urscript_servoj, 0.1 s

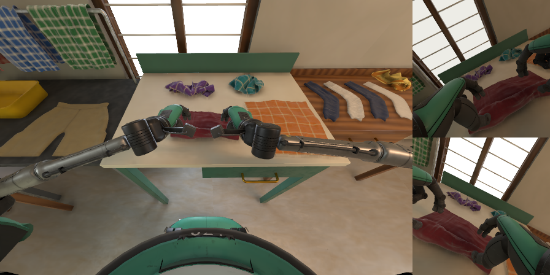R joints 68 55 -88 135 7 -70 97, 454 -69 918, 33 24 -91, 94 -2 33, 39, tips 15 20 124, 23 74 126, 6 74 126, -10 40 66, -21 39 60. L joints 43 54 -61 136 8 -67 79, 454 74 923, 31 -26 -92, -94 3 -33, 39, tips 15 -20 124, 24 -74 126, 7 -74 125, -10 -40 66, -22 -39 60. Torso joints 260. Base. Head 0 48. Camera 124 0 1303, 58 0 -81, 0 -100 0
servoj([1.1870, 0.9656, -1.5281, 2.3554, 0.1206, -1.2168, 1.6885]) # right
rq_move(151) # right
set_thumb([0.015, 0.020, 0.124]) # right
set_index([0.023, 0.074, 0.126]) # right
set_middle([0.006, 0.074, 0.126]) # right
set_ring([-0.010, 0.040, 0.066]) # right
set_little([-0.021, 0.039, 0.060]) # right
servoj([0.7429, 0.9444, -1.0582, 2.3658, 0.1424, -1.1648, 1.3787]) # left
rq_move(151) # left
set_thumb([0.015, -0.020, 0.124]) # left
set_index([0.024, -0.074, 0.126]) # left
set_middle([0.007, -0.074, 0.125]) # left
set_ring([-0.010, -0.040, 0.066]) # left
set_little([-0.022, -0.039, 0.060]) # left
set_torso([0.260])
set_base([0.000, 0.000, 0.0000])
set_head([0.0010, 0.8394])

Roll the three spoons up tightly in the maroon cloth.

servoj([1.1511, 0.9668, -1.5907, 2.3978, -0.0897, -1.2683, 1.7546]) # right
rq_move(150) # right
servoj([0.6636, 0.9696, -1.0881, 2.4150, -0.0764, -1.1379, 1.4482]) # left
rq_move(150) # left
set_index([0.024, -0.074, 0.125]) # left
set_ring([-0.010, -0.040, 0.065]) # left
set_little([-0.021, -0.039, 0.060]) # left
